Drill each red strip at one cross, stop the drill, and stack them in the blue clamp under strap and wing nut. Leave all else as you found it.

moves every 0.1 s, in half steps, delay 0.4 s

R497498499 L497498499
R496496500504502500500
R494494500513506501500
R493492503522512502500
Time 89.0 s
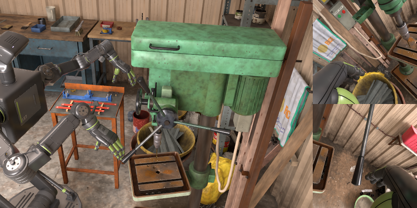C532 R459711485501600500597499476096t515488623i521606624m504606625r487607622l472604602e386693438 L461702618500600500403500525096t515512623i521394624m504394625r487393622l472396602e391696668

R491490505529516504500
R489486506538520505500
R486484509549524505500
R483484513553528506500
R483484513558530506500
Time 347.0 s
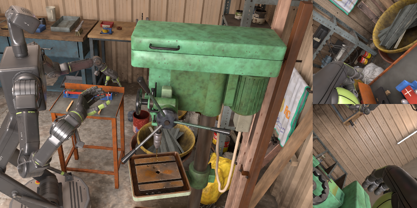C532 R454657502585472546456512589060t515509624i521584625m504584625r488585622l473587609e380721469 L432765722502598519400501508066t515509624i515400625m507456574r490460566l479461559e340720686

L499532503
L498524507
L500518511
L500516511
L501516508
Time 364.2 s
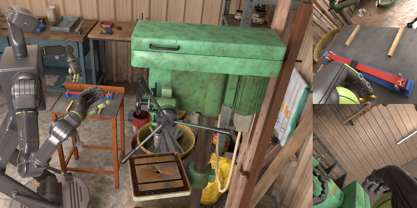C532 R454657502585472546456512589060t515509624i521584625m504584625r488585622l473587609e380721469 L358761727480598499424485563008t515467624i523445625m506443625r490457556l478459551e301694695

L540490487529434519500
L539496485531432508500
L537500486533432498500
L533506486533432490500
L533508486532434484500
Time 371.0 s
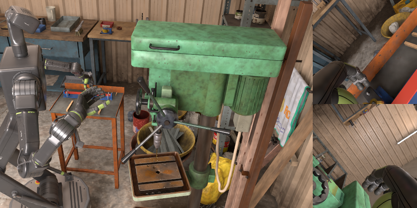C532 R454657502584472546456512589060t515509624i521584625m504584625r488585622l473587609e380721469 L386770721500600500461500408042t514481625i523425626m507423626r490460566l479461560e302706689

L520498514t501495499m500501499
L524498508t502494499
L525498499t504493500
L523498493t506494500
L520498486e515506501
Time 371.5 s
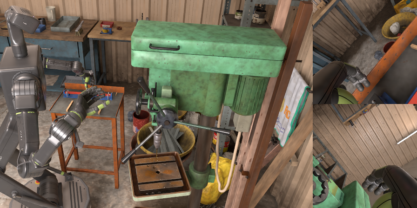C532 R454657502584472546456512589060t515509624i521584625m504584625r488585622l473587609e380721469 L387770726500600500461500408045t513485625i523425626m506425626r490460566l479461560e303705690

L516498481t508497500
L511500477
L503502473t506502500
L495500474t504505500
L487500477t502506501
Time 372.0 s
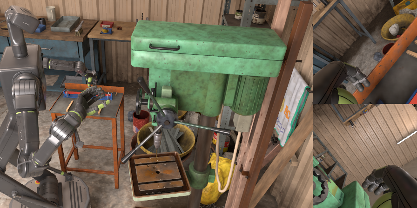C532 R454657502584472546456512589060t515509624i521584625m504584625r488585622l473587609e380721469 L393770725500600500461500408036t513477624i523425626m506426625r490460566l479461560e308707690

L483500483t500508501
L479502491t498508501
L478500498t497507501
L479498506t496506501
L481500513t495504500
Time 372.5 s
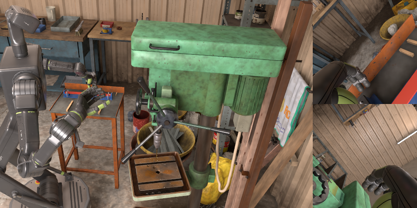C532 R454657502585472546456512589060t515509624i521584625m504584625r488585622l473587609e380721469 L392770719500600500461500408035t520476624i523425626m506426625r490460566l479461560e307708689

L485500518t494503500
L491500521t493501500
L496498523t493498499
L505498524t494496499
L511498524t495494499
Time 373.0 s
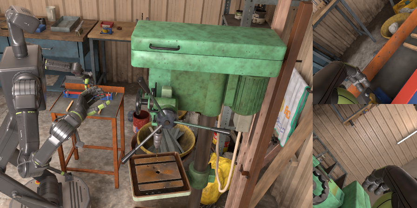C532 R454657502585472546456512589060t515509624i521584625m504584625r488585622l473587609e380721469 L387770720500600500461500408044t519484625i523425626m506426625r490460566l479461560e302706689

L517498517t497492499
L521496511t500491499e521502509
L523496504t502490500
L525496499t505491500
L522498492t506493500
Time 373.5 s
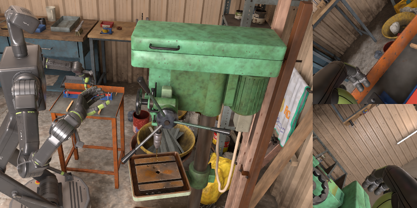C532 R454657502584472546456512589060t515509624i521584625m504584625r488585622l473587609e380721469 L387771725500600500461500408046t511487624i523425626m506426625r490460566l479461560e303705690

L520498486t508495500
Lt508497500
L508498493t509500501
Lt508503501
Lt506504501
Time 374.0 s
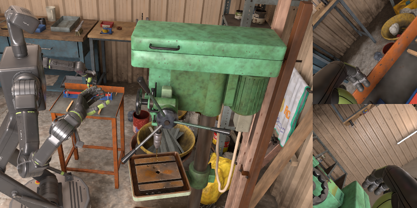C532 R454657502584472546456512589060t515509624i521584625m504584625r488585622l473587609e380721469 L392771725500600500461500408037t509478624i523425626m506426625r490460566l479461560e308707691

Lt504505501
Lt503506501
Lt502507501
Lt501507500
L502500495t500507500
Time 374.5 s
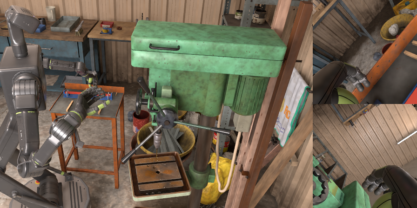C532 R454657502585472546456512589060t515509624i521584625m504584625r488585622l473587609e380721469 L393771724500600500461500408035t518475624i523425626m506426625r490460566l479461560e308708690

L501500487t499506500
L500500478
L495500476t499505500
L488500479
L483500483t498505500
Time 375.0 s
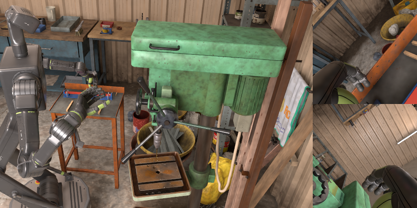C532 R454657502585472546456512589060t515509624i521584625m504584625r488585622l473587609e380721469 L393771724500600500461500408039t518480624i523425626m506426625r490460566l479461560e309708690

L479500491
L478498500t497504500
L481498505
L483498511t496502500
L485498516t496500500
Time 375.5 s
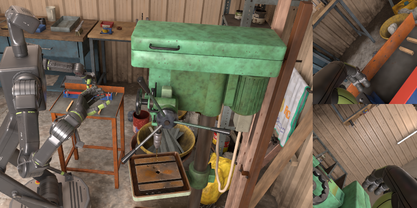C532 R454657502585472546456512589060t515509624i521584625m504584625r488585622l473587609e380721469 L391771719500600500461500408041t517482624i523425626m506426625r490460566l479461560e306708689

L491500521t495498500e497484510
L496500523t495497500e504488509
L505498524t495495500
L510498522t497494500
L517498517t498492500
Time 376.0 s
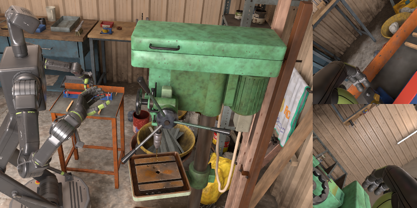C532 R454657502584472546456512589060t515509624i521584625m504584625r488585622l473587609e380721469 L386771721500600500461500408045t517486624i523425626m506426625r490460566l479461560e302705689

L521498511t500491500
L524498506t502491499
L525498497t504492499
L522496492t506494499
L520496486t507496500
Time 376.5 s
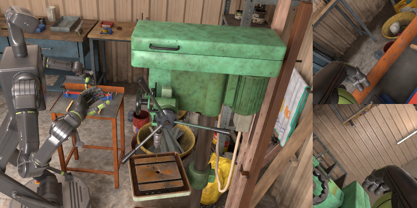C532 R454657502584472546456512589060t515509624i521584625m504584625r488585622l473587609e380721469 L388771726500600500461500408044t510485625i523425626m506426625r490460566l479461560e304704691

L516498479t507498500
L508498476t508500501
L502500476t508503501
L496500478t507506501
L489502481t505509501
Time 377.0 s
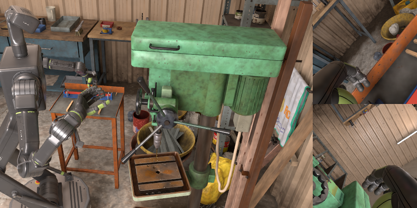C532 R454657502584472546456512589060t515509624i521584625m504584625r488585622l473587609e380721469 L392771724500600500461500408035t510476623i523425626m506426625r490460566l479461560e308707691

L482502485t502510501
L478500493t499510501
L479500501t497509501
L482500509t495506501e487482505
L484500515t494504500
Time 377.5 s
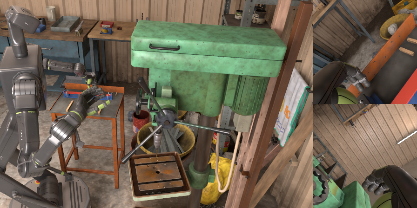C532 R454657502585472546456512589060t515509624i521584625m504584625r488585622l473587609e380721469 L391771719500600500461500408036t521476624i523425626m506426625r490460566l479461560e305707689

L488498519t493502500
L495498521t492499499
L502498523t493496499
L505498519t494494499
L505498513t496492499
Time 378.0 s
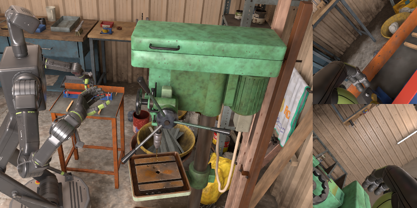C532 R454657502585472546456512589060t515509624i521584625m504584625r488585622l473587609e380721469 L387771721500600500461500408045t520486625i523425626m506426625r490460566l479461560e303704690

Lt498491500
Lt500491500
Lt501491500
Lt502492499
Lt502493499
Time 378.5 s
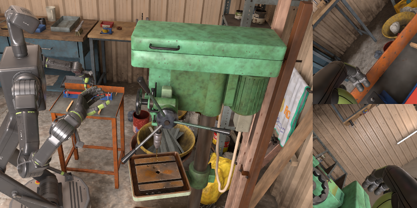C532 R454657502584472546456512589060t515509624i521584625m504584625r488585622l473587609e380721469 L387771725500600500461500408045t512486624i523425626m506426625r490460566l479461560e303704691

Lt503494499
L506498504
L512498508t503496500
L518498508t503497500
L522498502t504497500
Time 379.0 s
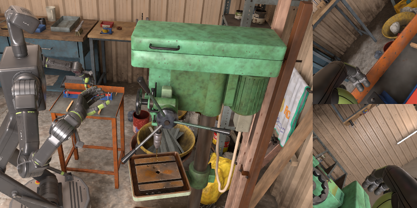C532 R454657502584472546456512589060t515509624i521584625m504584625r488585622l473587609e380721469 L387771725500600500461500408039t512480624i523425626m506426625r490460566l479461560e303704691

L522498496
L520498490t505498500
L518500485t505499500
L512500481t505501500
L506502476t505503500
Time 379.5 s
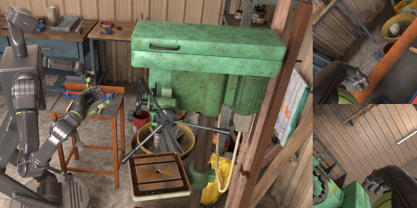C532 R454657502584472546456512589060t515509624i521584625m504584625r488585622l473587609e380721469 L390771726500600500461500408038t513479624i523425626m506426625r490460566l479461560e306705691

L499502475t504505501
L491502476t503506501
L484502480t501507501
L482502485t500508501
L478502493t498508501
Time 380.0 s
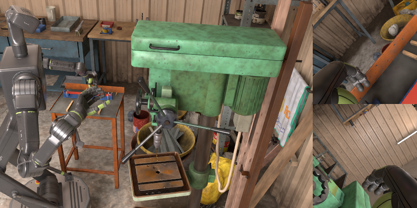C532 R454657502585472546456512589060t515509624i521584625m504584625r488585622l473587609e380721469 L393771722500600500461500408034t517475623i523425626m506426625r490460566l479461560e308708690

L478500500t497507500e484484504
L479500506t495505500
L484500508t495504500
Lt494502500
L496498501t493500500
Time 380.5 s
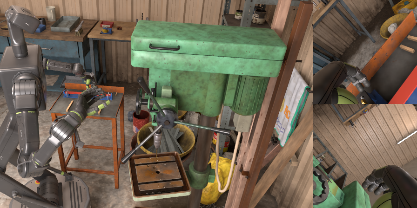C532 R454657502585472546456512589060t515509624i521584625m504584625r488585622l473587609e380721469 L389771719500600500461500408040t520481625i523425626m506426625r490460566l479461560e305707689

L499498496t494498500
L500490494t494497499
L498474494t496496499
L499464498500496500500
L500470500500490500500t498496500
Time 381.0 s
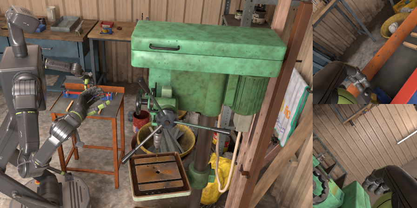C532 R454657502585472546456512589060t515509624i521584625m504584625r488585622l473587609e380721469 L387771720500600500461500408045t516486625i523425626m506426625r490460566l479461560e303704690

L501484497500480500500t502501500i500506499m500504500
L502494495500470500500t503502500
L502498495500462500500i500505500m500504500
L500500496500454500500t502495500i500499500m500499500l500500499e538540488
L500502494500450500500t501496500i500501500m500502500
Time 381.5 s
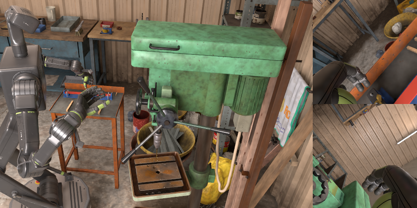C532 R454657502584472546456512589060t515509624i521584625m504584625r488585622l473587609e380721469 L387765719500600500467500406040t512481624i523425626m506426625r490460566l479461560e302703691

L502502493500452500500t500495500
L502502493501458502500t500496500
L500500496501464502500t500499500i500499500m500499500
L501498497500472500500t501495500i500502500m500502500r500500499
L499500498500480500500t500498500i500500501m501500500r499500500l500500501
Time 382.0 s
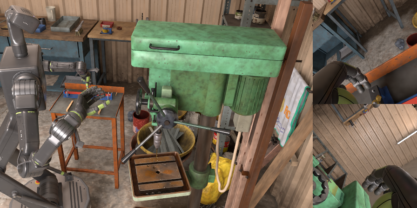C532 R454657502585472546456512589060t515509624i521584625m504584625r488585622l473587609e380721469 L387765717500600500507500400034t515479624i523431625m506430625r490460566l479461559e310713687

L499500498500488500500t500496500i500501500m500502500l500499500
Lt499500500m500499500
hold
Lt500501500i500499500
hold
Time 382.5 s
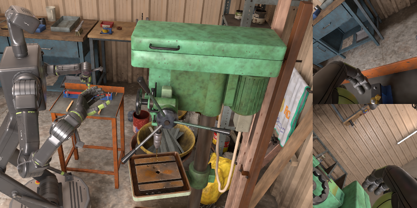C532 R454657502585472546456512589060t515509624i521584625m504584625r488585622l473587609e380721469 L387765716500600500534500406028t515475624i523432626m506432625r490460566l479461559e319720683

L498500501500496500500
L498502501500490500500
L500504500500486500500
L500506500500484500500
L498510501500484500500
L498518501500490500500e507504497
L498524501
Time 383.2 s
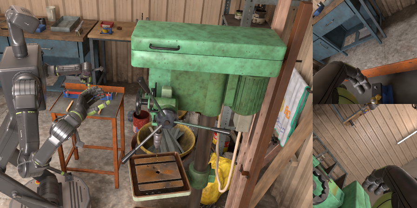C532 R454657502585472546456512589060t515509624i521584625m504584625r488585622l473587609e380721469 L387766716500600500538500408028t515475624i523432625m506431625r490460566l478460559e321721683

L501522502
L500518500
hold
Lt500496500i501503500m500504500
L500504500
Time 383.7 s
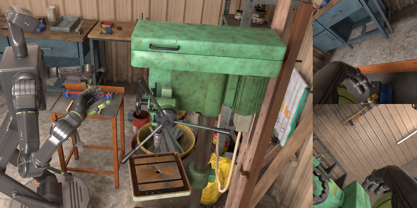C532 R454657502585472546456512589060t515509624i521584625m504584625r488585622l473587609e380721469 L387770717500600500548500412028t515475624i523432625m506431625r490460566l478460559e324723681

Lt500496500i500504500m500504500
Lt500495500i500504500m500504500
Li500504500m500504500
Lt501495500i500504500m500504500
Lt501494500i500504500m500505500
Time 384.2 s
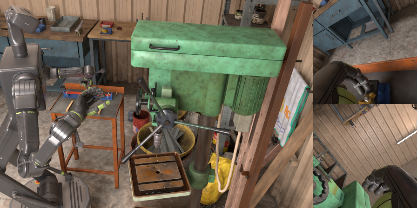C532 R454657502584472546456512589060t515509624i521584625m504584625r488585622l473587609e380721469 L387772716500600500548500412024t515473624i524434625m506434625r490460566l478460559e324724681

Lt501493499i500504500m500505500
Lt501492499i500504500m500499500
Lt500493499i500504500m500499499
Lt500499499i500505500
L496506501t501495498i499501499m500502499
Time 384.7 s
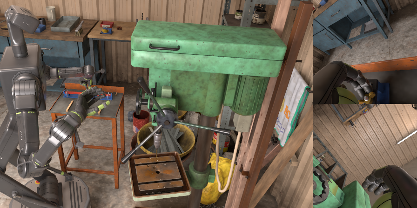C532 R454657501585472546456512589060t515509624i521584625m504584625r488585622l473587609e380721469 L387771716500600500548500412016t514471625i524440625m506440625r490460566l478460559e324724681

Lt502484495i498505498m500507498r500499498l501500499
Lt503473490i498509496m499512495r501500497l501500497
L496504501500514500500t503470488i498512495m499512494
L496504501500542500500m499512494r500500497l501500498
L497504503501564502500t502473489r500500497l500500498
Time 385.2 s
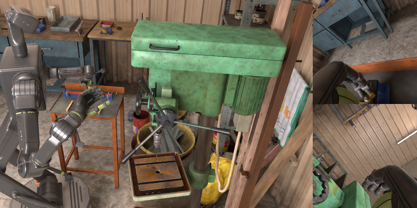C532 R454657502585472546456512589060t515509624i521584625m504584625r488585622l473587609e380721469 L387772716500600500548500412010t515468624i523444625m506441625r490460566l479460559e324724681

L497504503499572503500r500500497l500500498
L497504503499574503500t498474489r500500497l500500498e435436533
L497504503500574500500
L499504503498574501500t495474489r500499497l500499498
L499504503495574504500e465414539
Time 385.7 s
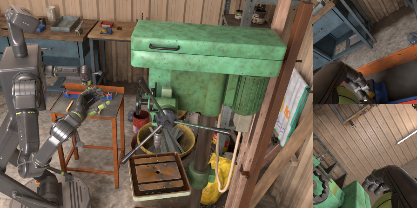C532 R454657501584472546456512589060t515509624i521584625m504584625r488585622l473587609e380721469 L387772716500600500516500401005t519464624i524446624m505443624r490460561l479460555e316720683

L500504504495560504500
L500504504496532501500t494474489r499499499l500499499
hold
hold
Lt494473488i498509496r500499499l500499499
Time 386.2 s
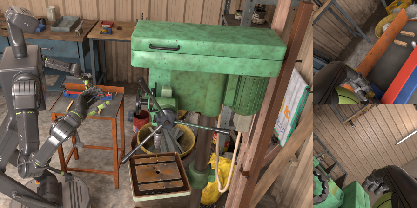C532 R454657501584472546456512589060t515509624i521584625m504584625r488585622l473587609e380721469 L387772716498600497447497415005t520465624i524446624m505444624r491459557l479459552e303697694

L498504505501502502500
L498504505497520503500
L500504504494540507500
L500504506495550508500t493473488i498508497r500499500
L500504506495548508500
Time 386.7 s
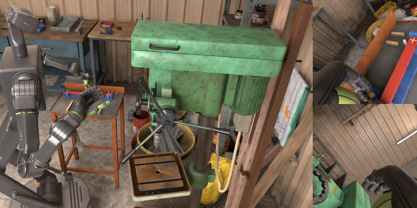C532 R454657501584472546456512589060t515509624i521584625m504584625r488585622l473587609e380721469 L387772716498600497443496418005t519465624i524446624m505443624r490458556l478458551e302695695

L498504507496532506500
L498504507
hold
hold
L498504505498522505500t493472487i498506497
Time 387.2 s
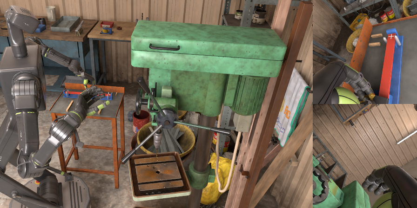C532 R454657501584472546456512589060t515509624i521584625m504584625r488585622l473587609e380721469 L387772715492599494419490443006t517466625i524447624m505443624r490457556l478458551e306683701

L500504504495544510500
L498504507495550510500
L498504507496548508500
L498502507500532504500
hold
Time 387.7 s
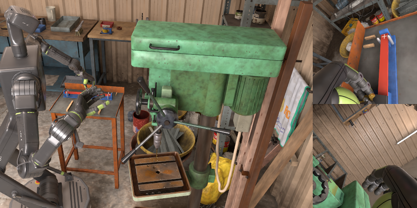C532 R454657501584472546456512589060t515509624i521584625m504584625r488585622l473587609e380721469 L387772715489599494412487454006t516466624i523447624m505443624r490457556l478458551e309678703

Lt492472487i499506498
hold
hold
hold
L498504501499526503500
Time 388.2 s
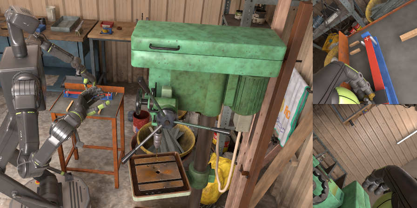C532 R454657502584472546456512589060t515509624i521584625m504584625r488585622l473587609e380721469 L387772716484599496404483480006t516466624i523447624m505442624r490457556l478458551e312676704

L497504499499550503500
L499506498498540501500
L500506500499518498500t493475489i498508497m500514494
Lt495479491m500514493
Li498509496m500515492
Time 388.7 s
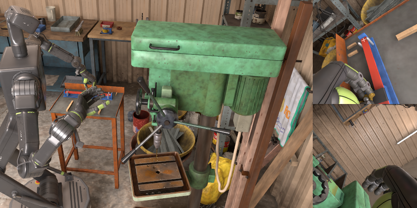C532 R454657502584472546456512589060t515509624i521584625m504584625r488585622l473587609e380721469 L387772716482598499402482491006t515465624i523446624m505441625r490457556l478458551e312676704

L500508500498502501500t497478491i498510496m500516492
L497508499499522503500
L497508497499548503500
L497508497498542501500
L499506496497520499500
